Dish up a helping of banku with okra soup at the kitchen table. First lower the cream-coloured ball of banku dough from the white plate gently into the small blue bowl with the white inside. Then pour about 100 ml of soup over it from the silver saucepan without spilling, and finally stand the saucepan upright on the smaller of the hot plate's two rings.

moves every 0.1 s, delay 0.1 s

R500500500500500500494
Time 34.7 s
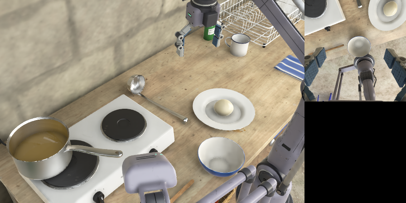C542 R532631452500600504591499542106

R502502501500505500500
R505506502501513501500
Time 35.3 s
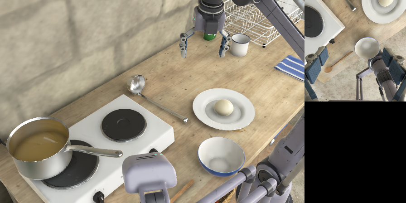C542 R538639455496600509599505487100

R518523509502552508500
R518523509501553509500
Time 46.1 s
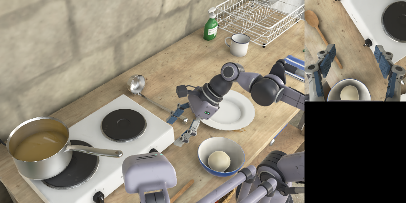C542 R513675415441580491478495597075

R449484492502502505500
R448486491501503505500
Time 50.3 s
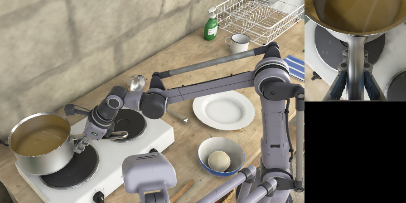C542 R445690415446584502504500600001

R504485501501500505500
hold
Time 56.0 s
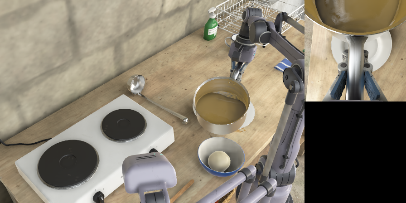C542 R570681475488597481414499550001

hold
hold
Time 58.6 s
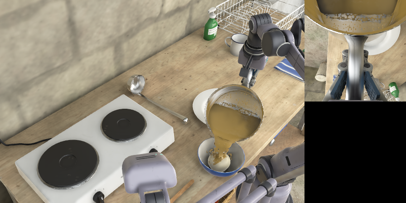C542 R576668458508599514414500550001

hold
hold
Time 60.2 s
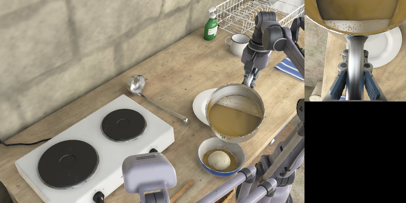C542 R578675462496600493414500551001

R500499500495500503500
hold
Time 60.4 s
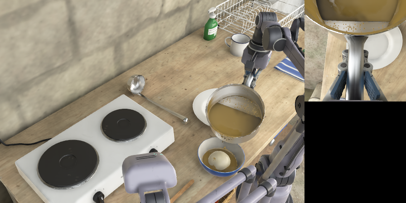C542 R578676462495599491414500551001

hold
hold
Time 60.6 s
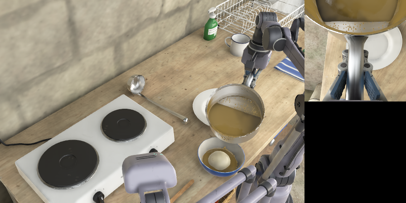C542 R578676462494599491414500551001

hold
R500496499
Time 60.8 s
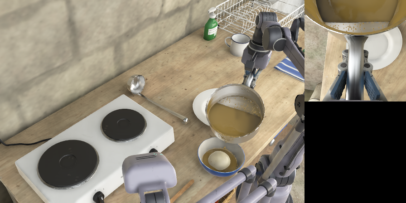C542 R578676462494599491414500551001

hold
hold
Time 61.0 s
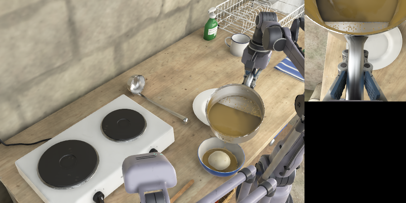C542 R578676462494599491414500551001

hold
hold
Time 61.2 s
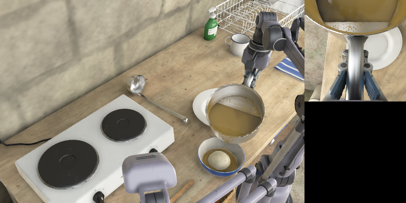C542 R578676462494599491414500551001

hold
hold
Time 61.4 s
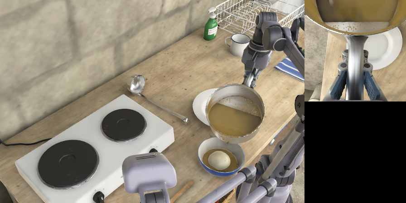C542 R578676462494599491414500551001

hold
hold
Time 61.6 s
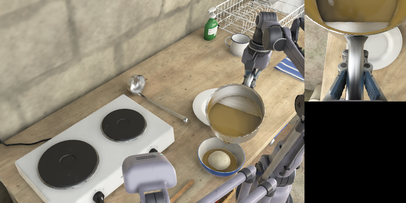C542 R578676462494599491414500551001

hold
hold
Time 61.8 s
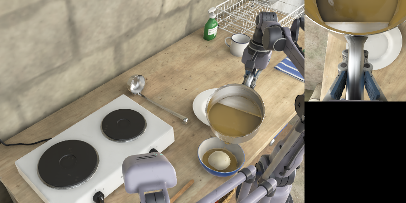C542 R578676462494599491414500551001

hold
hold
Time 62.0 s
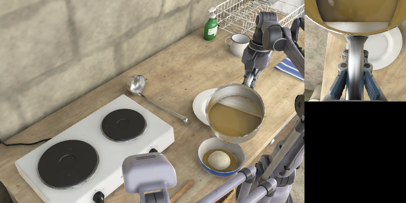C542 R578676462494599491414500551001

hold
hold
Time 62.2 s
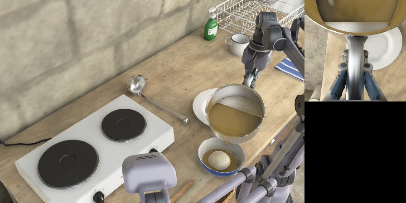C542 R578676462494599491414500551001

hold
R497497500496501502500
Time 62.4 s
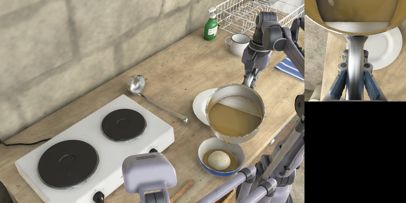C542 R578676462494599491414500551001

R493497500496502502500
R488497500494504503500
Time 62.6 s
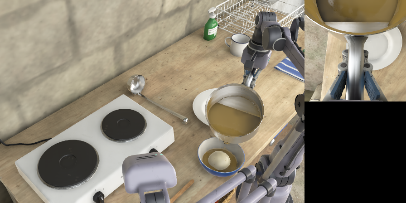C542 R577676462494599490415500552001

R483498501493506505500
R477499502492509506500
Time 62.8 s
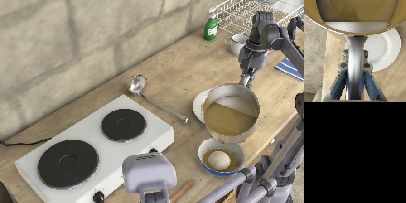C542 R573676462491599488417500556001

R473500501491510506500
R470500501490511507500
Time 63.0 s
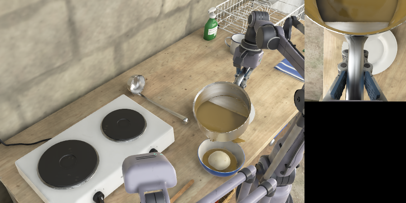C542 R568677462487598484422500563001

R469501501490511508500
R468502500490512508500
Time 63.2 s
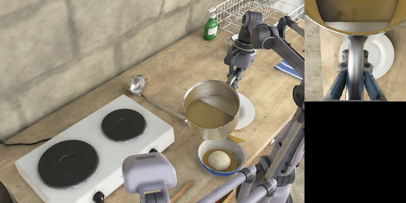C542 R561678463481596481428500569001

R467503499491512509500
R468504498492511509500
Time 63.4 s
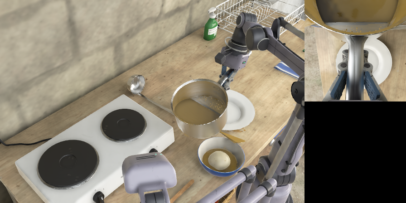C542 R554679463475594478435501576001

R468505497492511510500
R467505497492512510500
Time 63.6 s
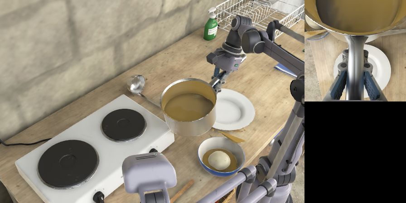C542 R547681462468592477442501581001

R466506496493512510500
R465506495493511511500
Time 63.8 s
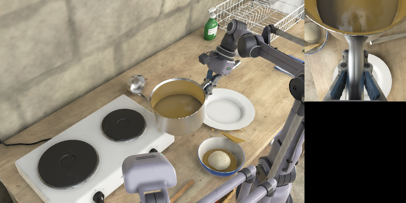C542 R539683461462589477450501587001

R464506494494511511500
R463506494495512510500
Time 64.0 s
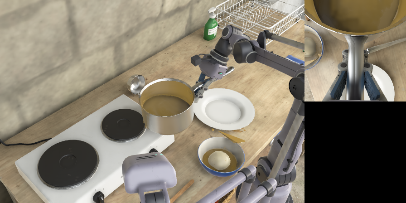C542 R533685460456587477456502590001

R460507493496513508500
R457506492497513507500
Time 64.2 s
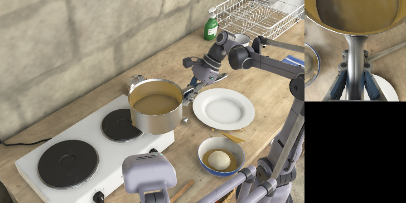C542 R523688459449584481468502595001

R455505491498513506500
R457505491498513505500
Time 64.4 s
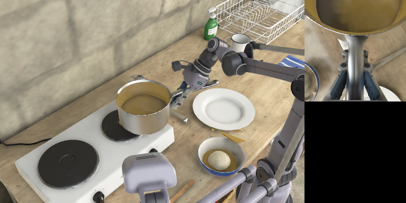C542 R516689457447583485475502597001

R461506492499512505500
R468507494500509505500
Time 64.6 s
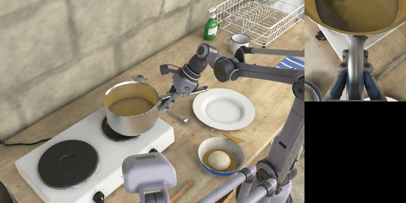C542 R504692455445583491487503599001

R477508495500506504500
R487508498500503502500
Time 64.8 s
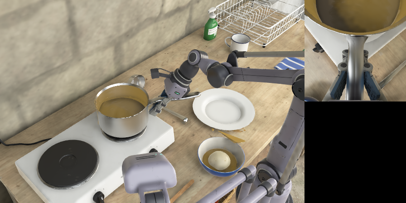C542 R500693454445583493492502600001

R494508500500502501500
R499506501500501501500
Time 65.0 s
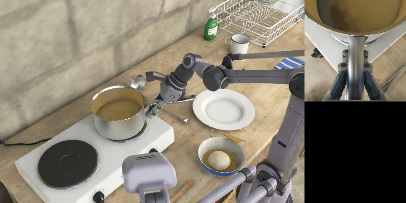C542 R497696453445583494494503600001

R502506501501500498500
R502504501
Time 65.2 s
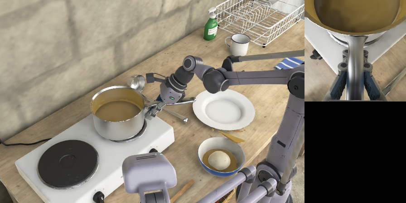C542 R498697454445584494494503600001

R502503500500500497500
hold
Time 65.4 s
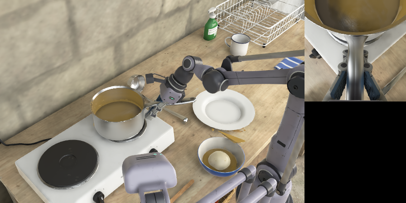C542 R498697454446584495494503600000

hold
hold
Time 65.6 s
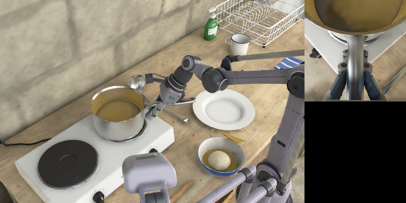C542 R498697454447585494494503600000

hold
hold
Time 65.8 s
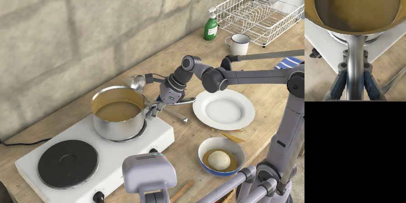C542 R498697454447585494494503600000

hold
R500505500504500497540
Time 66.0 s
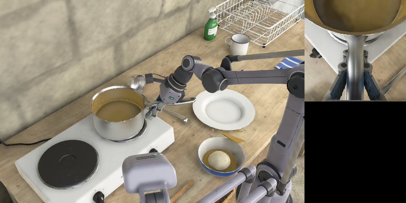C542 R498697454447585494494503600000

R500505500504500497540
R499504500501499499540
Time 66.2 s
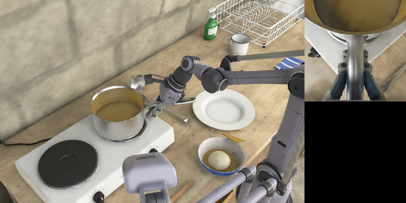C542 R498698453449586497494500600014

R500501501500500500540
R501500500500500500523
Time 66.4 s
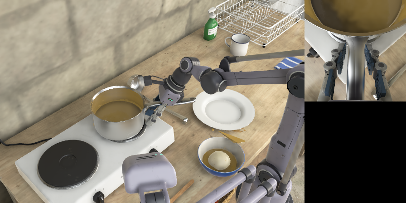C542 R498699454449586497494500600046

hold
hold
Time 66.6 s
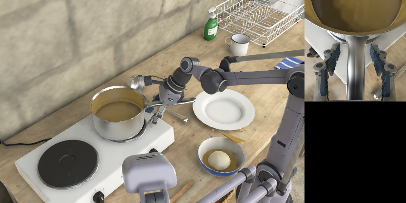C542 R498699454449586497494500600060

R502496500
R505490500
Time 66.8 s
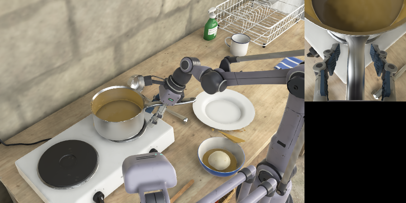C542 R498698454449586497494500600060

R509481501
R512474501500500501500
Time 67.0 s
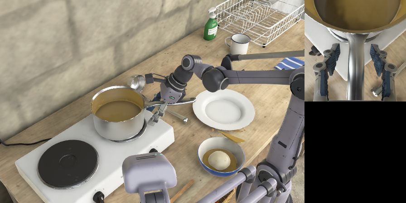C542 R500694454449586497494500600060

R514468501500500502500
R516463501500500504500
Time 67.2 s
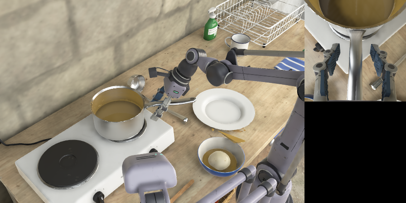C542 R502689454449586497494500600060

R517459501500500506500
R517457501500500507500
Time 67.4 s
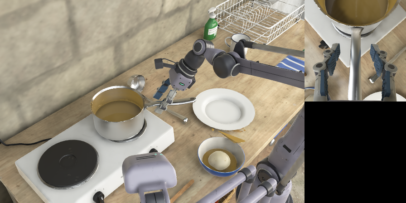C542 R507678454445583497494500600060

R517458501499500507500
R516462502499500507500
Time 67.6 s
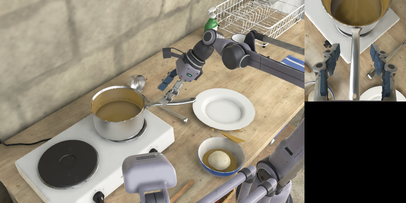C542 R510671454442581497494500600060

R512471501500500506500
R507482501500500504500
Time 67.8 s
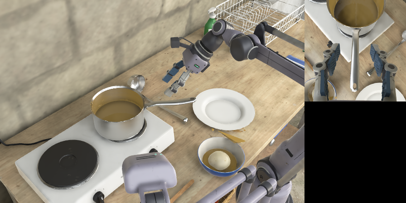C542 R513664455438578496494500600060

R503492501
R500497500
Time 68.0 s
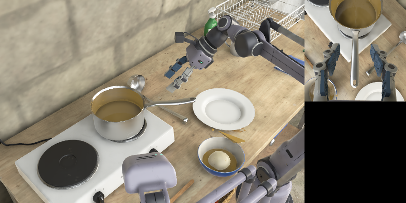C542 R514660455436577496494500600060

hold
hold
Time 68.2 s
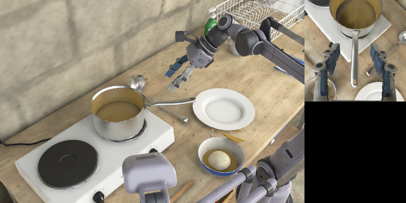C542 R514660455436577496494500600060

hold
hold
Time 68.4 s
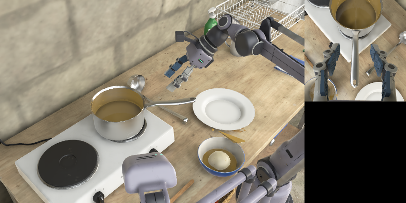C542 R514660455436577496494500600060

R501501501
hold
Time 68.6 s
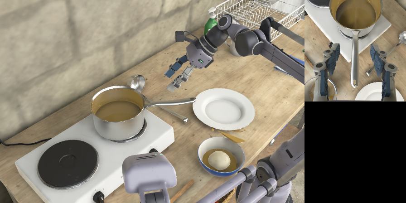C542 R514660455436577496494500600060

hold
hold
